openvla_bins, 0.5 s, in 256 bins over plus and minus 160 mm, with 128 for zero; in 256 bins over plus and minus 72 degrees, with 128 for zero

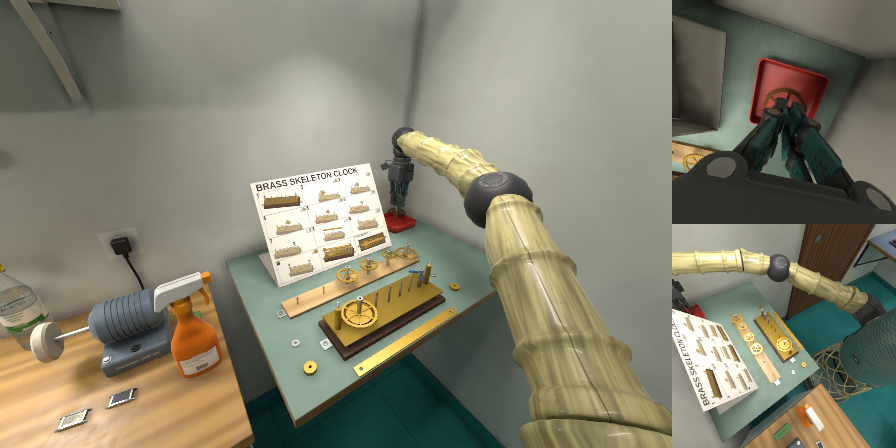R 241 -90 1026, 0 89 46, 85 -24 47, 6. Base. Camera 1350, 0 -89 -46

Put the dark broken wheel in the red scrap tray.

127 137 132 128 128 128 0 128 128 128
